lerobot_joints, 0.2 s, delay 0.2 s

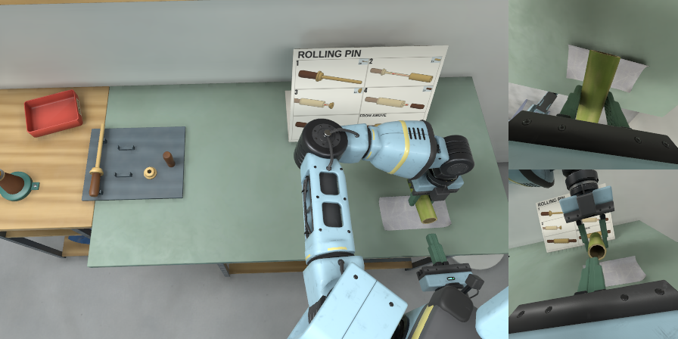R joints 64 15 -101 118 -32 -64 -97, 357 129 141, 72 67 -19, 68 -73 0, 0. L joints 93 45 -91 101 92 -81 -82, 443 197 118, -14 -14 -98, 68 -73 0, 39. Torso joints 490. Base. Camera -73 360 1097, 29 23 -93, 62 -78 0
{"right_j1.pos": 63.6, "right_j2.pos": 15.0, "right_j3.pos": -100.9, "right_j4.pos": 118.0, "right_j5.pos": -31.8, "right_j6.pos": -64.0, "right_j7.pos": -97.0, "right_grip.pos": 0, "left_j1.pos": 93.4, "left_j2.pos": 44.9, "left_j3.pos": -91.2, "left_j4.pos": 100.9, "left_j5.pos": 92.1, "left_j6.pos": -80.8, "left_j7.pos": -81.8, "left_grip.pos": 35, "t1.pos": 490.3, "forward.pos": 0.0, "left.pos": 0.0, "turn_left.pos": 0.0}

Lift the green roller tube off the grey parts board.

{"right_j1.pos": 63.5, "right_j2.pos": 15.1, "right_j3.pos": -100.9, "right_j4.pos": 118.0, "right_j5.pos": -31.9, "right_j6.pos": -64.0, "right_j7.pos": -96.9, "right_grip.pos": 0, "left_j1.pos": 93.4, "left_j2.pos": 44.9, "left_j3.pos": -91.1, "left_j4.pos": 100.9, "left_j5.pos": 92.1, "left_j6.pos": -80.8, "left_j7.pos": -81.8, "left_grip.pos": 26, "t1.pos": 490.3, "forward.pos": -0.2, "left.pos": -2.7, "turn_left.pos": -0.4}
